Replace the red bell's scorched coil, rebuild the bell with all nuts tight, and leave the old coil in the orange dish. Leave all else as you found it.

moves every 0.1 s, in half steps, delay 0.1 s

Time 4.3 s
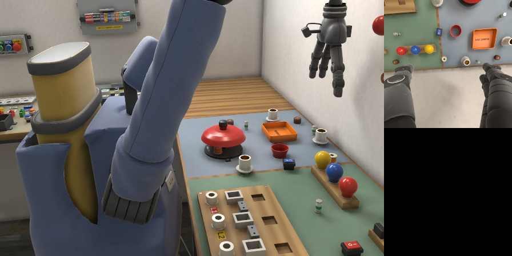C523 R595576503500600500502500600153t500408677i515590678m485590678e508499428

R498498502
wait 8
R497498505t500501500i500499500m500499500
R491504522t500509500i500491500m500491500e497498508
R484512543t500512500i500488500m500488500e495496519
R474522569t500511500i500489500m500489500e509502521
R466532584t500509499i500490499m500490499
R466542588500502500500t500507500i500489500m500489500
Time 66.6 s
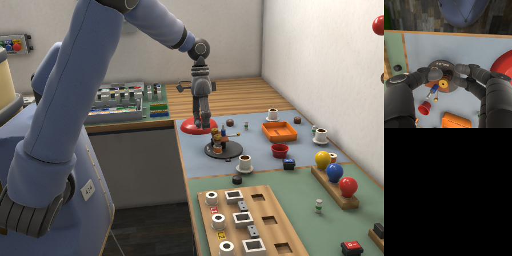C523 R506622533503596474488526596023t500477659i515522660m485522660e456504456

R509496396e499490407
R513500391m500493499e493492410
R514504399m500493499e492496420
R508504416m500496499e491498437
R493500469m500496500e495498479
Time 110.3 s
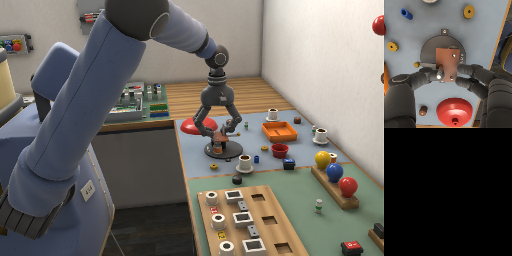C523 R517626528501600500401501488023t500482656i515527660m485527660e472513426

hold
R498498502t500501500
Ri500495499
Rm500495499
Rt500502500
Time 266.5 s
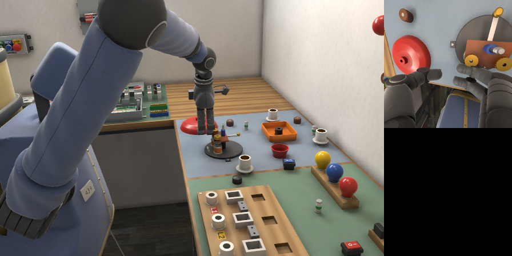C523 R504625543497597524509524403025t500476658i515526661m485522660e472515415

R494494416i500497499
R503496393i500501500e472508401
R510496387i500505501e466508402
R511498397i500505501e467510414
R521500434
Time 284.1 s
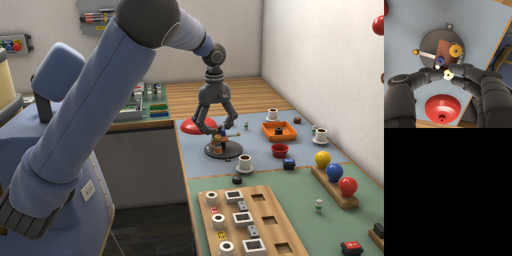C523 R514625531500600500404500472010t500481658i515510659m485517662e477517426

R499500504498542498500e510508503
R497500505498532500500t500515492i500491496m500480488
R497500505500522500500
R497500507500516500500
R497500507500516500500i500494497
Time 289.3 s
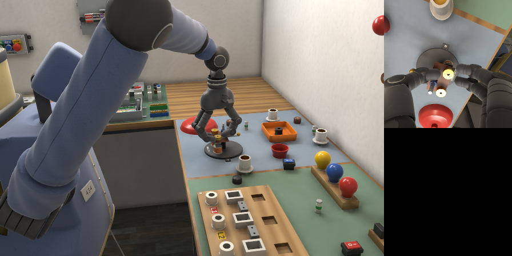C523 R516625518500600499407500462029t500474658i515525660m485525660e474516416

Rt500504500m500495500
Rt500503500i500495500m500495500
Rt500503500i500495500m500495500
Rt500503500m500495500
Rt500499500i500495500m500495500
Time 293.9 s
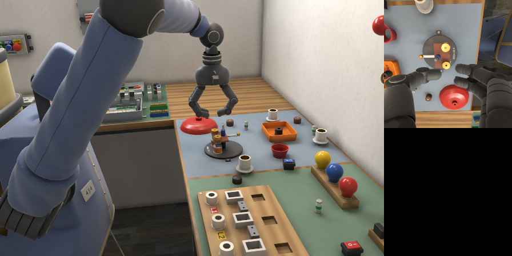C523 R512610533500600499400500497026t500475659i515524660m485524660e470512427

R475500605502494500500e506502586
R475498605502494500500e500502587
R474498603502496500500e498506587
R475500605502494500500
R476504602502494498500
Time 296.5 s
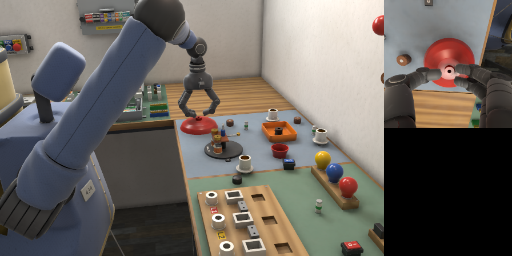C523 R502629578500600500401500489026t500475659i515523660m485524660e479522469

R498516500
R498508502
R498502500
R498500500
Rt500503500i500497500m500496500
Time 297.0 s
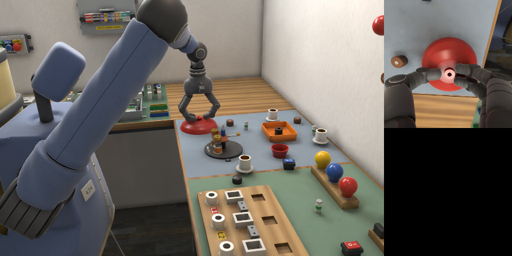C523 R502632578500600500401500489026t500475659i515523660m485524660e480523469

Rt500502499i500498499m500498499
Rt500505497i500495498m500495498
Rt500508496i500493497m500493497
Rt500501501i500499501m500499501
Rt500500501i500500501m500500501
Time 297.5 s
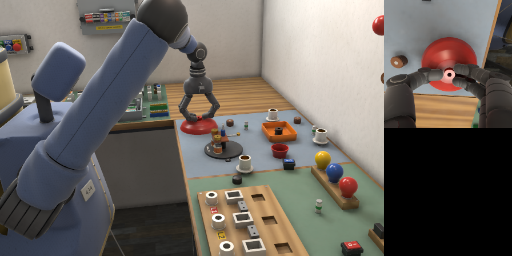C523 R502632578500600500401500489017t500480656i515519659m485519659e480523469

Rt500502499i500498499m500497499
hold
Rt500501499i500499499m500498499
Rt500502500i500498501m500498500
Rt500501501i500499501
Rt500500501i500500501m500499500
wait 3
R498500500t500499500
Ri500501501
Rt500501500
R498500500t500503498i500498499m500498499
Rt500506497i500495497m500496498
Rt500507497i500494497m500495498
R498500500t500507497m500494498
Rt500505498i500496499
R498500500t500506497
Rt500507497i500495498m500494498
Rt500508496i500494498m500493497
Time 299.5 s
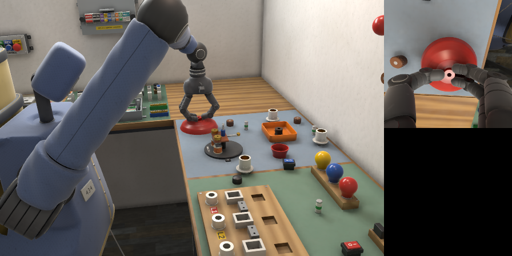C523 R502633578500600500401500489013t500482657i515517660m485517659e480523469

hold
Rm500492497
Rt500508496
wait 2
R498498500
R498494500
R498482500t500507496i500495498m500493497
R498466500t500506497i500496498m500494497
R498444500t500506497m500493496
R498424500t500507497i500495498m500492496
R498404500t500508496i500494498
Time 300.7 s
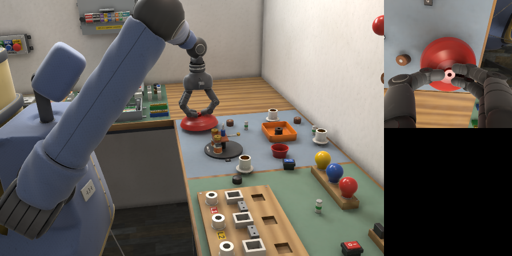C523 R502626578500600500401500489013t500482657i515517660m485518660e477521469

R501396496
R510406470t500509496i500493497m500490495e445460484
R520426443498500502500e460466461
R528456417e487478437
R535484404499500504500e505488424
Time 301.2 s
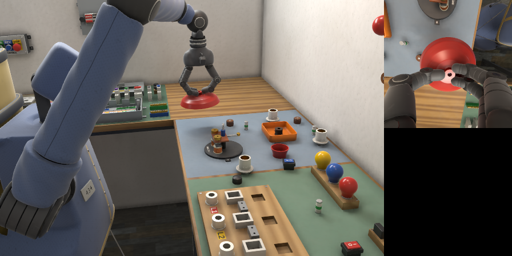C523 R504603572500600500401500488012t500483657i515517661m485518660e465511464

R537498396499500504500e510494418
R538498398499500504500e507496420
R534496398e501496425
R534496400498500502500e496496430
R536498400499500504500e494496434
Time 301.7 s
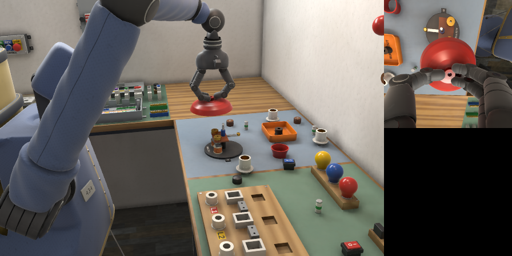C523 R514602545497600500401497488012t500483657i515517661m485518660e466509442

R535502406
R523524436
R510546470
R501548494496500501500
R498534502
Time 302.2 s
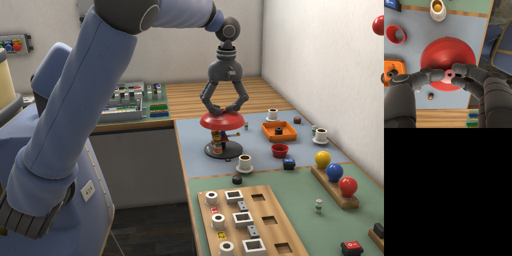C523 R521607525495600500401495488012t500483657i515517661m485518660e468511426

R497516505
R496506503
hold
hold
hold
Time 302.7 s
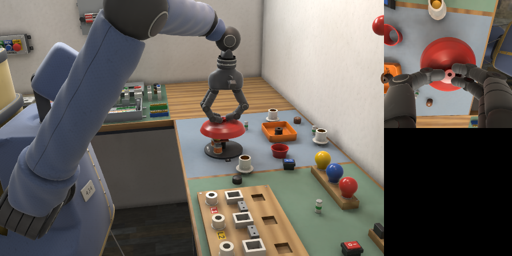C523 R521612525494600499401494488012t500483657i515517661m485518660e471513426

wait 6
R499498504
R499498504500500498500
R500498502
R498498500500500498500i500494498m500489494
R498500502
R498502502
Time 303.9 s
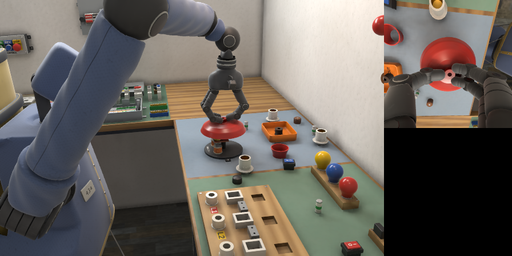C523 R521613525495600499401495488012t500483657i515517661m485518660e471513426

R498502502
R498502502
R498502502
R498504502
R498506500
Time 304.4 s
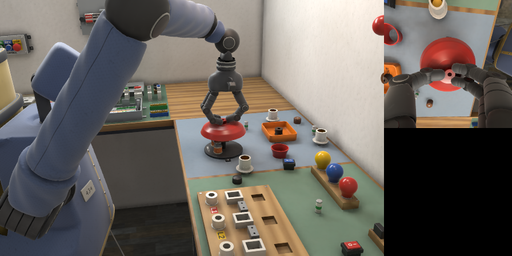C523 R521614525496600499401495488012t500483658i515517661m485517660e472513426

R498506500
R498506502
R498506502
R498506502
R498506500
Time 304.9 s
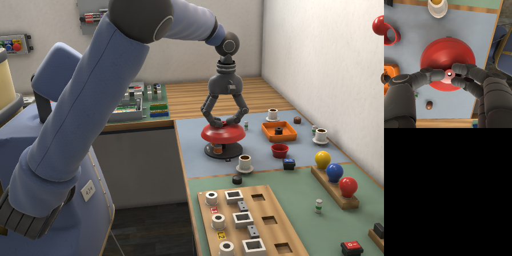C523 R521617525496600499401495488012t500483658i515517661m485517660e474514426

R498506500
R498506502
R498504502
R498502502
R498500502
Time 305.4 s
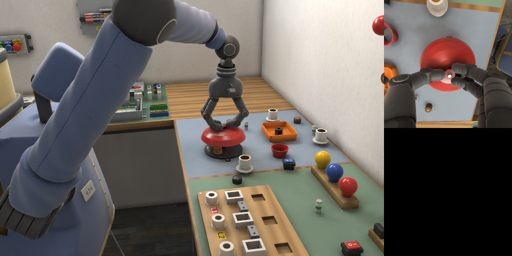C523 R521619525495600499401495488012t500483658i515517661m485517660e475515425

R498500502
Re500500500
hold
hold
hold
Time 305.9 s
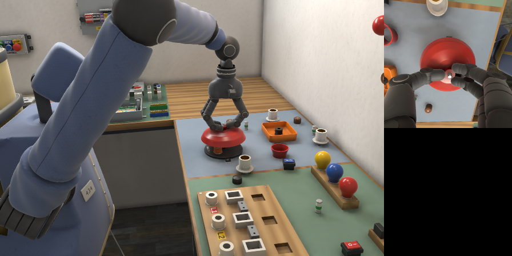C523 R521620525496600499401495488012t500483658i515517661m485517660e475515425

hold
hold
hold
hold
hold
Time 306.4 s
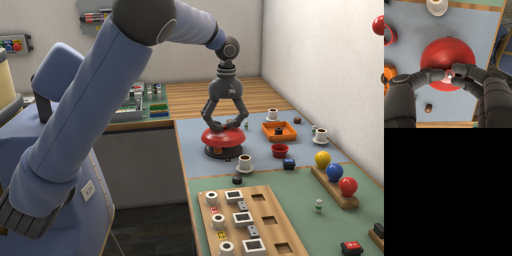C523 R521620525496600499401495488012t500483658i515517661m485517660e475515425

Rt500508496m500490494
Rt500504498i500497499m500495497
Rt500499500i500501500m500501500
R498496502t500498500i500502500m500502500
R498490502t500497500i500503500m500503500
R498482500t500496500i500504500m500504500
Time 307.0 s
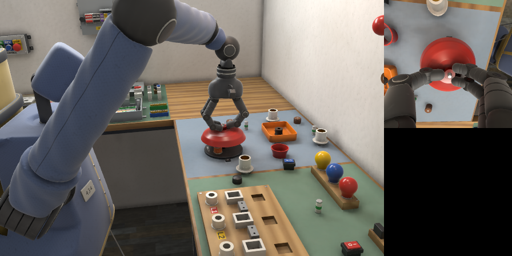C523 R521620525495600499401495488015t500481658i515518661m485519660e475515426

R498464500t500495500i500505499m500504500
R498446498
R498428488t500490501i500509499m500509500e456470502
R502422469e446466492
R503444439500500498500e456476462
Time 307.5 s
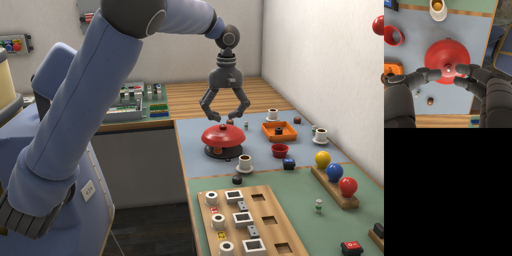C523 R522609524496600499401495488027t500475658i515524661m485524660e469511426

R508476414e470490436
R508494402500500498500e475500423
R508498402499500496500e475502425
R506498404e473502427
R506498404500500498500e472502431
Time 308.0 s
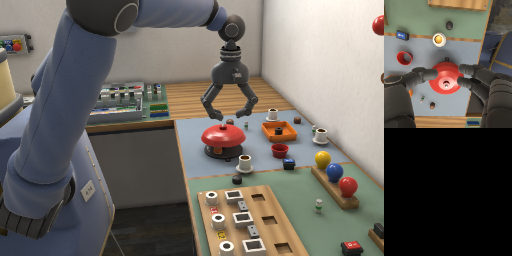C523 R524602502498600500401498488040t500468659i515530660m485530660e459508409

R506500404500500498500
R507508406499500496500
R506536426
R503566451e515528453
R502586475e534532467
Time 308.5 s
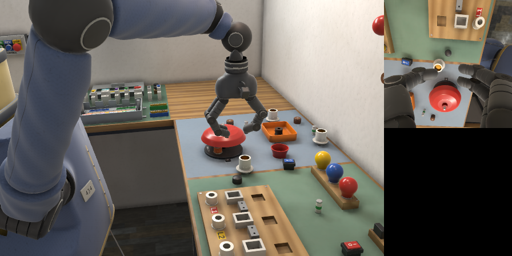C523 R526605477500600501401500488040t500468659i515530660m485531660e453511390

R499592494e543534476
R498584500
R498568502
R498546502
R498530502
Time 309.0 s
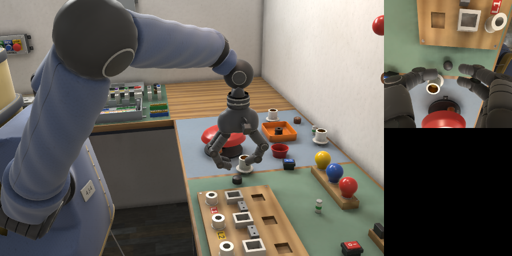C523 R526627474500600500401500488040t500468659i515530660m485531660e463519384

R496516503
R498506500
R498500500
hold
R498498502
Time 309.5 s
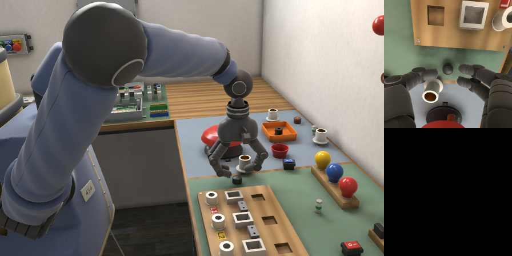C523 R526632474500600500401500488040t500468659i515530660m485531660e465521382

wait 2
R499502504
R497508507498500500500
R497518505
R496528503e512510500
R498528500
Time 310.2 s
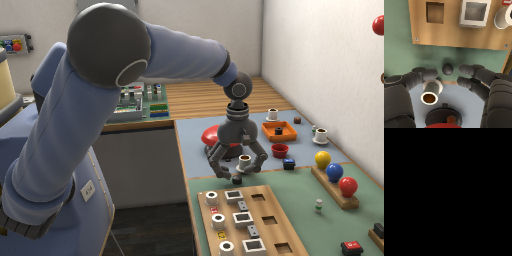C523 R526635475500600499401500488040t500468659i515530660m485531660e467522383

R498520502
R498510502
R498504502
R498500502
hold
